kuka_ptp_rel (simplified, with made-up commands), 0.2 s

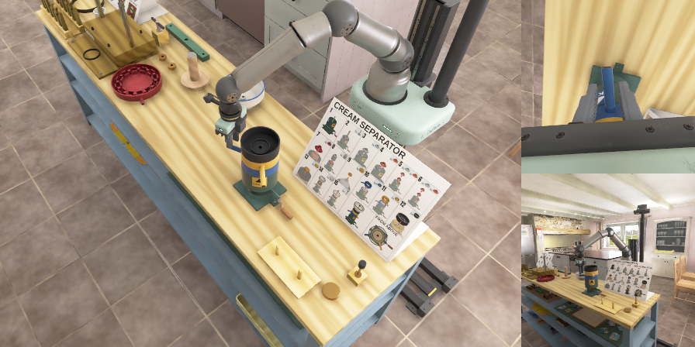R joints 4 45 -13 77 11 59 51, 646 -129 992, 0 0 -100, -94 -35 0, 27. Torso joints 578. Base. Camera 1159 660 2049, -38 -47 -80, -78 62 0

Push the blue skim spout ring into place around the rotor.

PTP_REL {A1 0.03, A2 0.35, A3 0.05, A4 0.07, A5 0.07, A6 -0.41, A7 -0.05}
